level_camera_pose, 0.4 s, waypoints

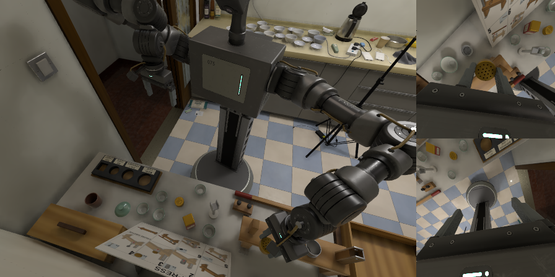R -178 472 588, 0 100 0, -85 0 52, 110. L 189 645 107, -26 96 -9, -32 0 95, 43. Base. Camera 924, 1 78 63, 100 -1 0
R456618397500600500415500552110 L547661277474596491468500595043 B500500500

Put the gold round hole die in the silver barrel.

R455618397500600500415500552110 L547661277474596491468500595033 B487499590
